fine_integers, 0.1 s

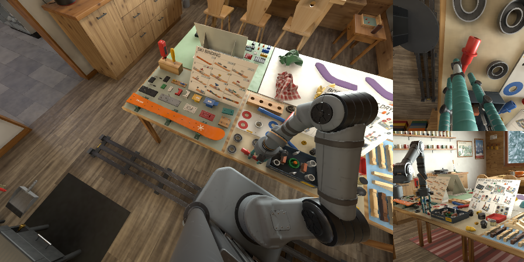R 364 41 29, 0 -7 -100, 50 87 -6, 48. Base. Camera -10 205 827, 35 25 -90, 58 -81 0
36370,4102,2931,7999,30180,-1072,4791,0,0,0

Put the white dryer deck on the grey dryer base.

36893,4232,6731,8264,30114,-1074,4793,0,-9,-4
